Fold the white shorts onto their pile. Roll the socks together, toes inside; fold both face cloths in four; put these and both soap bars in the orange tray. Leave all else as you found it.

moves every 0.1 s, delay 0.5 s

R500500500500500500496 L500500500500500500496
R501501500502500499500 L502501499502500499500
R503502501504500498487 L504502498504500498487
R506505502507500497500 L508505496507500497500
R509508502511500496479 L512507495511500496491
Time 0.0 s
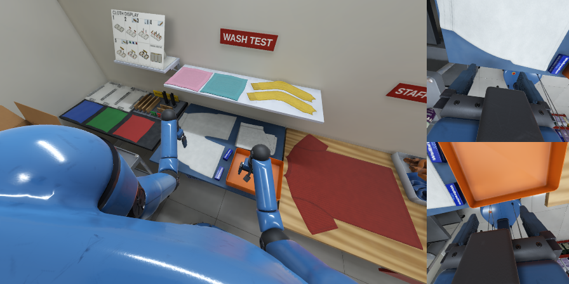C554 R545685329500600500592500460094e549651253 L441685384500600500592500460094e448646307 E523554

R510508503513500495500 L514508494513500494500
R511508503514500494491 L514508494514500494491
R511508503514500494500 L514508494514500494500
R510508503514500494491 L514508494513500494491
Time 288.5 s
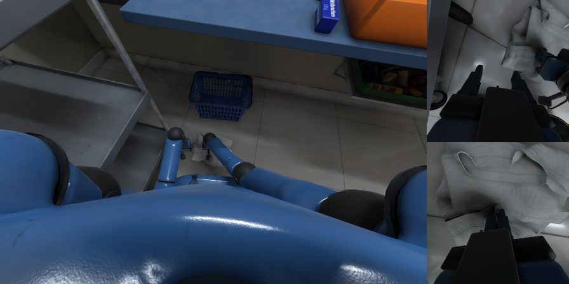C565 R490740347497599514600502507008e527641281 L452708335499600509600500504066e443653251 E505565

R500474493499500512500
R501475492498501512500
R504476490498501512500
R507476489498501512500
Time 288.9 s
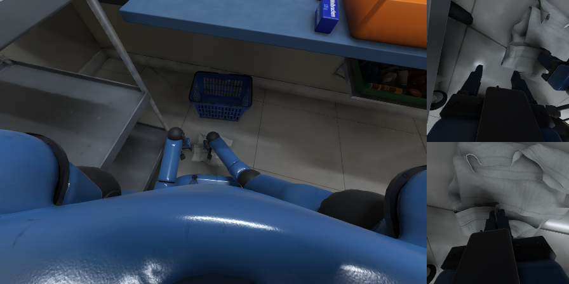C565 R489733346487598513599512507008e533646273 L452708335499600509600500504066e443653251 E505565

R509477487497502513500
R510477487497502513500
R510477487498502512500
R510477488498502512500
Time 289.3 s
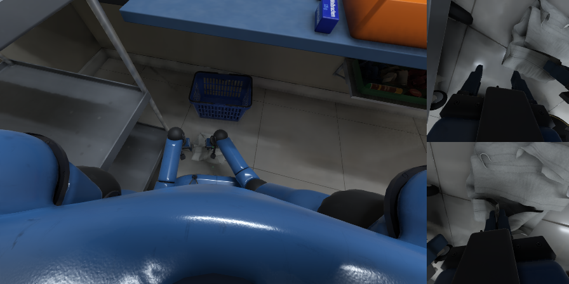C565 R489722342470595512595530506008e540650265 L452708335500600509600500504066e443653251 E505565

R509476490500500511500
R507476493503498509500
R506475495507495507500
R506475495511492505500
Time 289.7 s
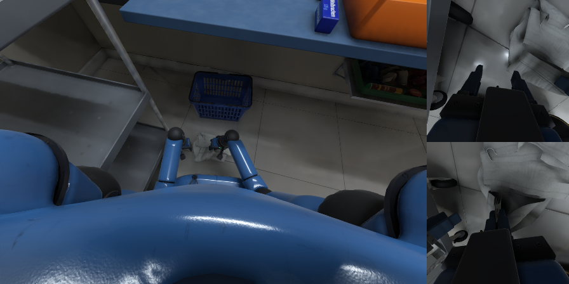C565 R493711337453587510588547502008e546652256 L452708335500600509600500504066e443653251 E505565

R506475496513492504500
R505474496514492503500
R505473496514492503500
R504473497514491504500
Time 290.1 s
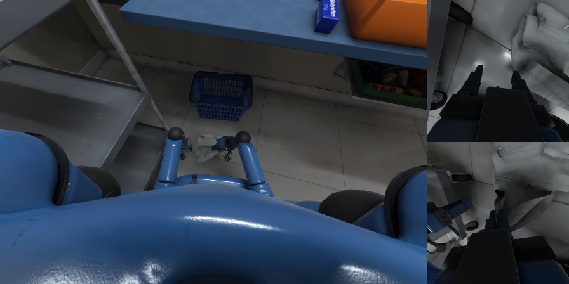C565 R497701332439579511579561503008e549653248 L452708335499600509600500504066e443653251 E505565

R504473498514491504500
R503472498513492504500
R502473498512492503500
R502476499512493503500
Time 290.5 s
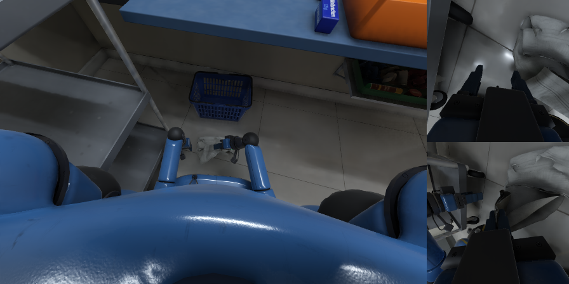C565 R500689330433572518574563524008e551653241 L452708335499600509600500504066e443653251 E505565

R501480500509495503500
R500485500506496502500
R500492500504497501500
hold
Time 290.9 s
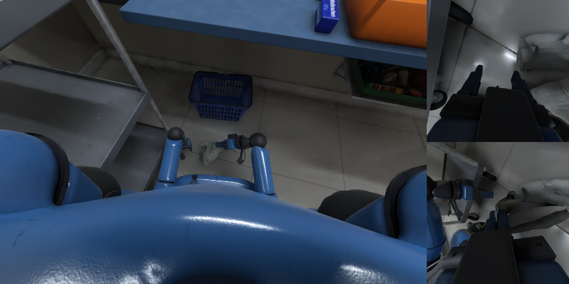C565 R501677329426564523566559546008e551653237 L452708335499600509600500504066e443653251 E505565

hold
R500499500
R500498500 L500499500
R500495500e500497500 L500496500e500497499
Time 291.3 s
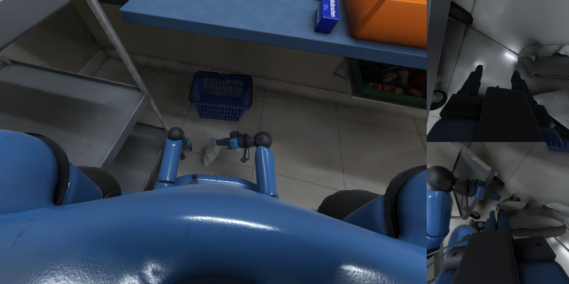C565 R502668329422558525559554560008e551653237 L452708335499600509600500504066e443653251 E505565

R500492500e500492500 L500492500e500492499
R500489500e500489500 L500489500e500489499
R500486500e500486499 L500487500e500486500
R500483500e500483499 L500484500e500483500
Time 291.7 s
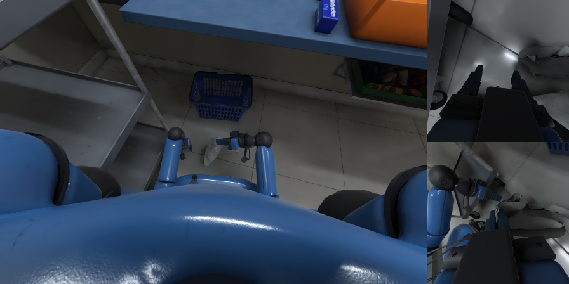C565 R502668329422557525559553561008e551653237 L452708335499600509600500504066e443653251 E505565

R500480500e500481500 L500480500e500481500
R500478500e500480500 L500478500e500480500
R500475500e500479501 L500475500e500479500
R500474500e500479501 L500474500e500479500
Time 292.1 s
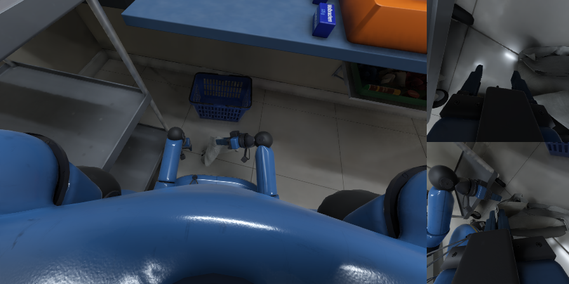C565 R502668329422557525559553561008e551653237 L452708335499600509600500504066e443653251 E505565

R501475500e500479500 L500476500e500479500
R501479500e500479499 L500480500e500479500
R500479500e500479499 L500480500e500479499
R500478499e500479499 L500479500e500479499
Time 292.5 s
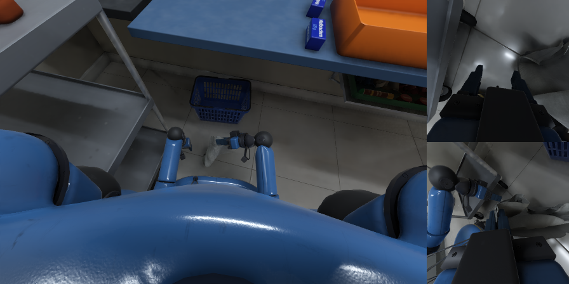C565 R502667329422557525559553561008e551653237 L452708335499600509600500504066e443653251 E505565

R500478499e500479500 L500479500e500479499
R500479500e500480500 L500479500e500480499
R500480500e500480500 L500480500e500480499
R500479500e500480500 L500480500e500480499
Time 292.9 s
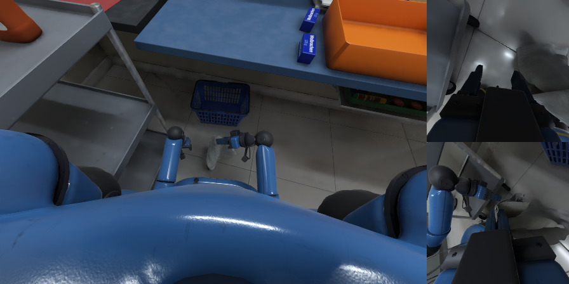C565 R502666329422557525559553561008e551653237 L452707335499600509600500504066e443653251 E505565

R500479500e500480500 L500480500e500480499
R500480500e500480500 L500481500e500480499
R500479500e500480500 L500479500e500480499
R500479500e500480500 L500479500e500480499
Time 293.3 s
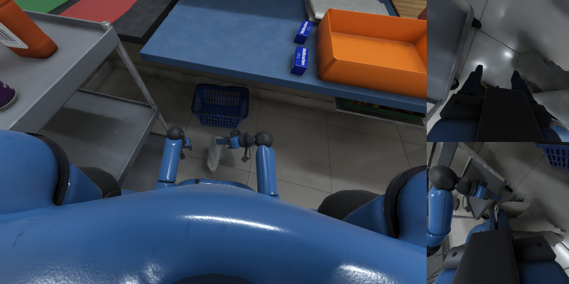C565 R502666329422557525559553561008e551653237 L452707335499600509600500504066e443653251 E505565

R500479500e500480500 L500480500e500480499
R500478500e500480500 L500479500e500480499
R500478500e500480500 L500479500e500480499
R500480500e500480499 L500480500e500480499
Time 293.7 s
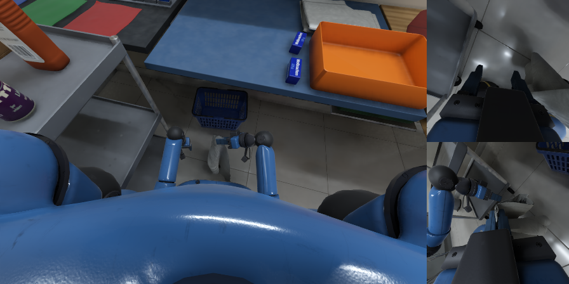C565 R502666329422557525559553561008e551653237 L452707335499600509600500504066e443653251 E505565

R500481499e500480499 L500481500e500480499
R500479499e500480500 L500480500e500480499
R500478500e500480500 L500480500e500480499
R500479500e500480500 L500480500e500480499
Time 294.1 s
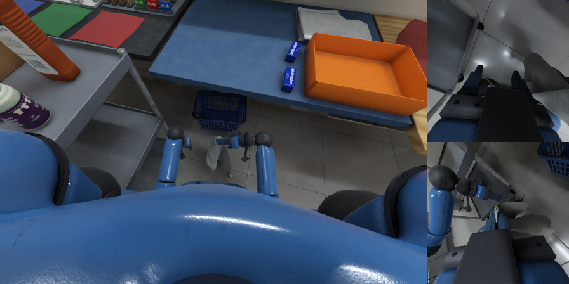C565 R502666329422557525559553561008e551653237 L452706335499600509600500504066e443653251 E505565

R500479500e500480500 L500480500e500480499
R500480500e500480500 L500480500e500480499
R500480500e500480500 L500480500e500480499
R500479500e500480500 L500479500e500480499
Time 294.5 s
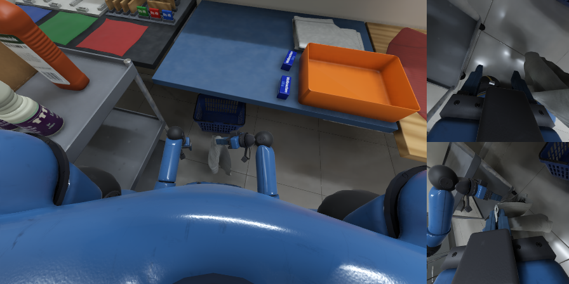C565 R502666329422557525559553561008e551653237 L452707335499600509600500504066e443653251 E505565

R500478500e500480500 L500479500e500480499
R501479500e500480500 L500480500e500480499
R501480500e500480499 L500480500e500480499
R500479499e500480499 L500480500e500480499
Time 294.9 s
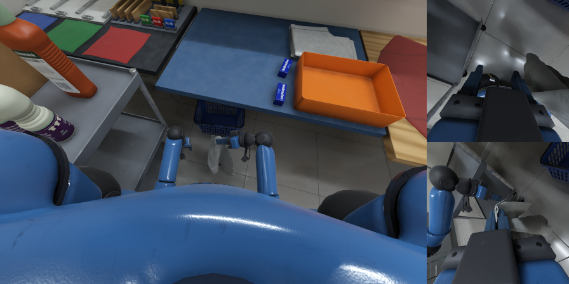C565 R502666329422557525559553561008e551653237 L452707335499600509600500504066e443653251 E505565

R500479499e500480500 L500479500e500480499
R500480500e500480500 L500480500e500480499
R500480500e500480500 L500480500e500480499
R500479500e500480500 L500480500e500480499
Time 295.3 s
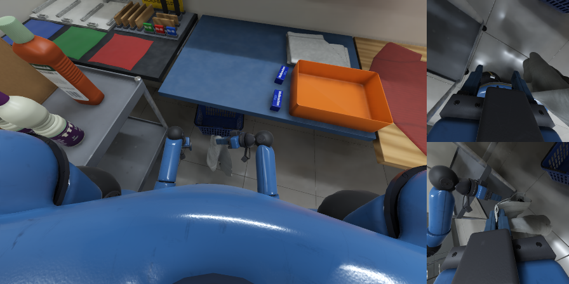C565 R502666329422557525559553561008e551653237 L452707335499600509600500504066e443653251 E505565

R500479500e500480500 L500480500e500480499
R500480500e500480500 L500481500e500480499
R500483500e500480499 L500483500e500480499
R500486500e500481498 L500486500e500481499
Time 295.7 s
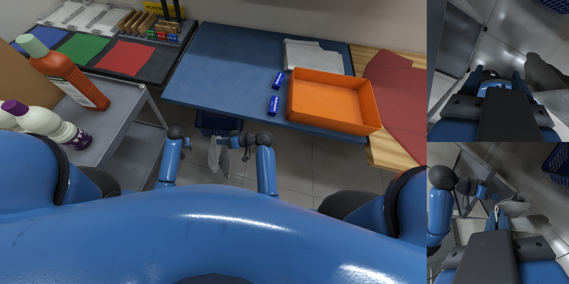C565 R502666329422557525559553561008e551653237 L452707335499600509600500504066e443653251 E505565

R500488499e500486499 L500489500e500486499
R500492499e500492499 L500492500e500492499
R500495500e500497500
L500498500
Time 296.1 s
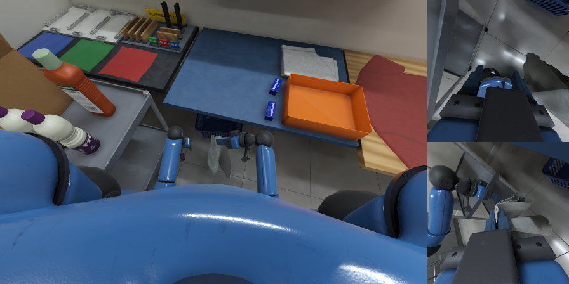C565 R502666329422557525559553561008e551653237 L452707335499600509600500504066e443653251 E505565

hold
hold
hold
R500497500 L500497500
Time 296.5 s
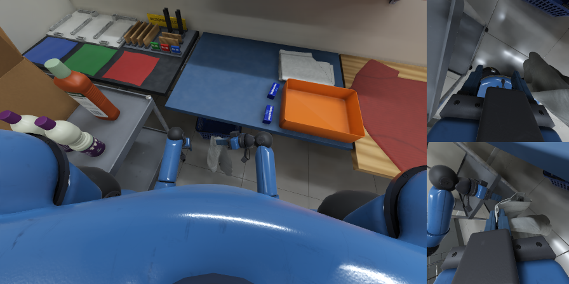C565 R502668329422557525559553561008e551653236 L452709335499600509600500504066e443653251 E505565

R500493500e500494500 L500494500e500494499
R500489499e500489499 L500490499e500489499
R500486499e500486499 L500486499e500486499
R500483500e500483500 L500483500e500483499
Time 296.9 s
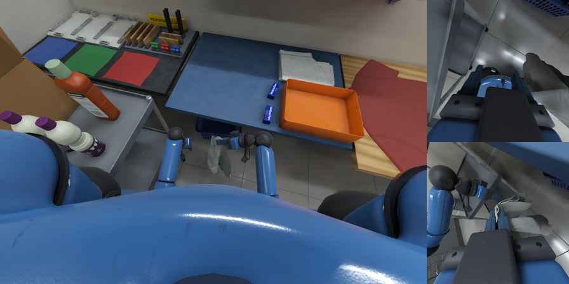C565 R502668329422557525559553561008e551653237 L452709335499600509600500504066e443653251 E505565

R500478500e500480500 L500479500e500480500
R500475500e500479500 L500476500e500479500
R500474500e500479501 L500474500e500479500
R500475500e500479501 L500476500e500479500
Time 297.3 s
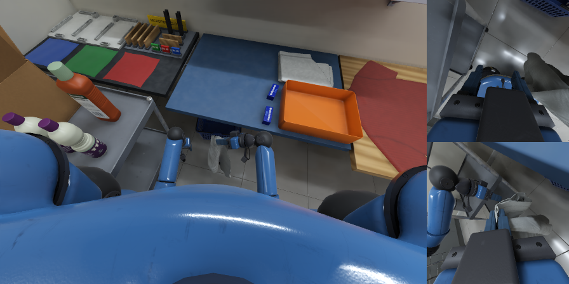C565 R502668329422557525559553561008e551653236 L452708335499600509600500504066e443653250 E505565

R501477499e500480500 L500478500e500479500
R501478500e500480500 L500479500e500480499
R500478500e500480500 L500479500e500480499
R500480500e500480500 L500480499e500480499
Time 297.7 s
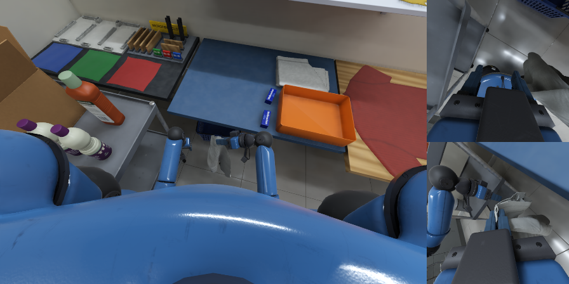C565 R502667329422557525559553561008e551653237 L452708335499600509600500504066e443653250 E505565

R500480499e500480499 L500480499e500480499
R500480499e500480499 L500480500e500480499
R500478500e500480500 L500479500e500480500
R500479500e500480500 L500480500e500480500
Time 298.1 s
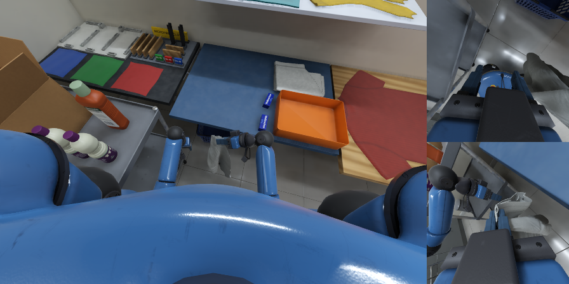C565 R502666329422557525559553561008e551653237 L452707335499600509600500504066e443653251 E505565

R500480500e500480500 L500481500e500480500
R500479500e500480500 L500480500e500480500
R500479500e500480500 L500480500e500480499
R500479500e500480500 L500479500e500480499
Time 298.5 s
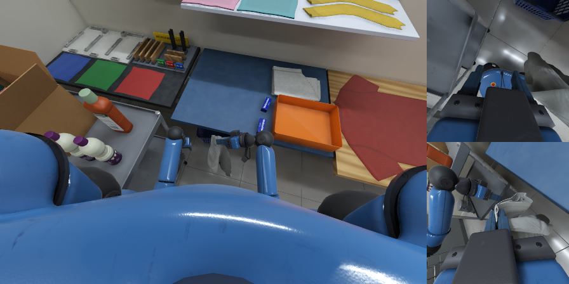C565 R502666329422557525559553561008e551653237 L452707335499600509600500504066e443653251 E505565

R500480499e500480499 L500480500e500480499
R500479499e500480500 L500479500e500480499
R500480500e500480500 L500480500e500480499
R500479500e500480500 L500480500e500480499
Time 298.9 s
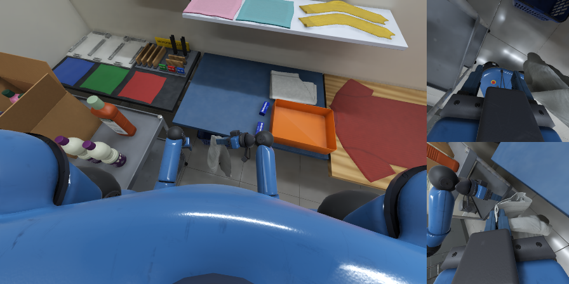C565 R502666329422557525559553561008e551653237 L452707335499600509600500504066e443653251 E505565

R500479500e500480500 L500480500e500480499
R500478500e500480500 L500479500e500480499
R500479500e500480500 L500480499e500480499
R500480499e500480499 L500480499e500480499
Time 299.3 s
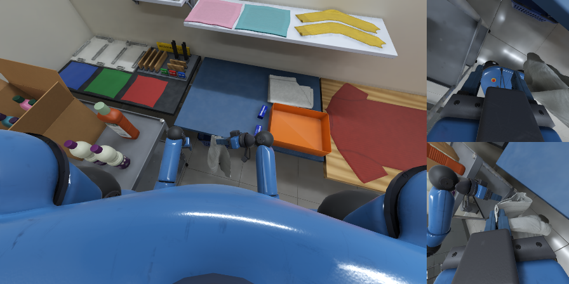C565 R502666329422557525559553561008e551653237 L452707335499600509600500504066e443653251 E505565

R500479499e500480499 L500480500e500480499
R500479500e500480500 L500480500e500480500
R500479500e500480500 L500480500e500480500
R500480500e500480500 L500480500e500480499
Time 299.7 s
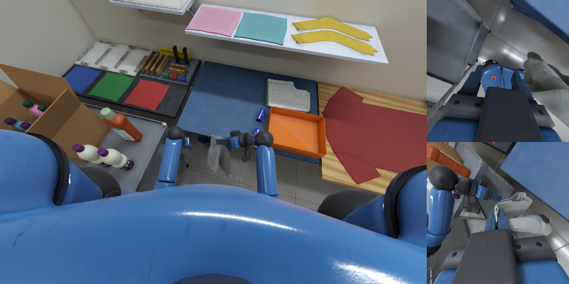C565 R502666329422557525559553561008e551653237 L452707335499600509600500504066e443653251 E505565

R500483500e500480499 L500483500e500480499
R500487500e500482498 L500488500e500482499
R500491499e500489499 L500492500e500489499
L500496500
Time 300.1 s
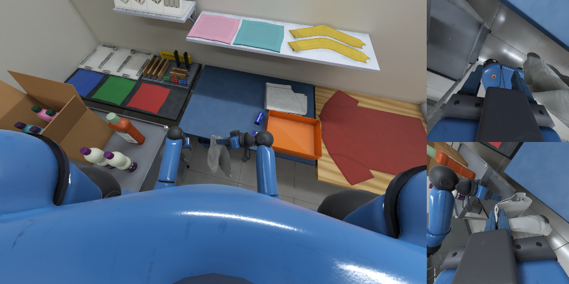C565 R502666329422557525559553561008e551653237 L452707335499600509600500504066e443653251 E505565

hold
hold
hold
E498498
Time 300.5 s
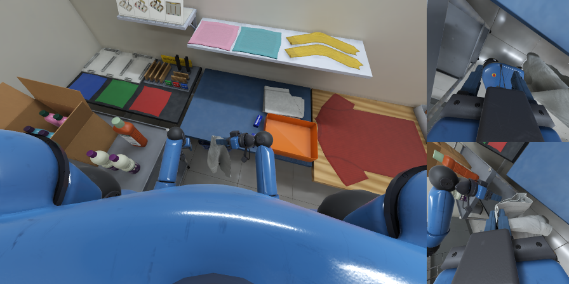C565 R502668329422557525559553561008e551653237 L452708335499600509600500504066e443653251 E505565

E485482
E467461
E455447
E461454
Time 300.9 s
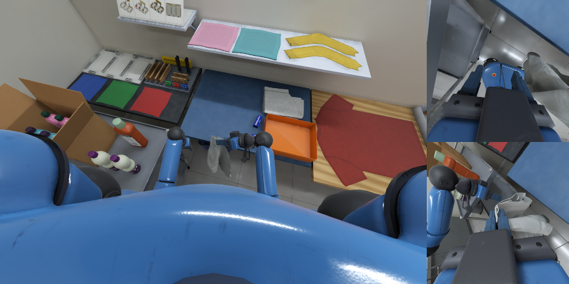C565 R502668329422557525559553561008e551653236 L452709335499600509600500504066e443653251 E505565

hold
hold
hold
hold
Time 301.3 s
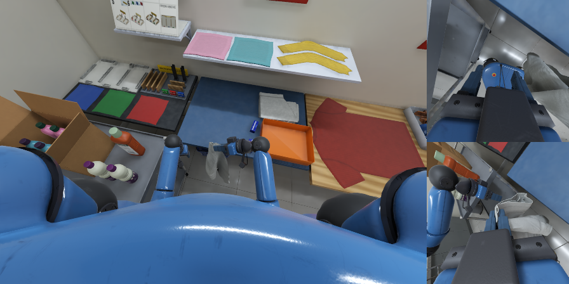C561 R496669328421557521555553564008e551654239 L447709332499600509600500510066e442654247 E502561

hold
hold
hold
hold
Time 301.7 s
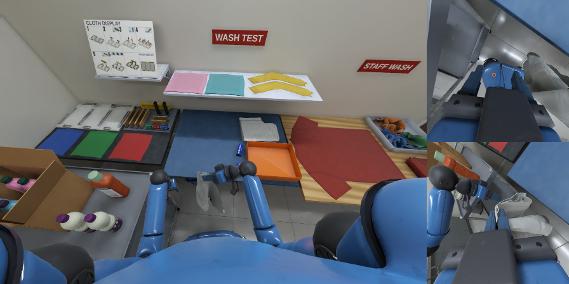C552 R484671325419557510546553571008e550656244 L434712322498600509597500523066e441657237 E494552

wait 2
B500500499
R500499498500499500500 B501501497
R500499496 B503503494
R499499494500498500500 B506505491
R497499493500497500500 B507506488
R497499493500497500500 B508507485
R498499491500496500500 B509508483
R498499489500496500500 B510509481
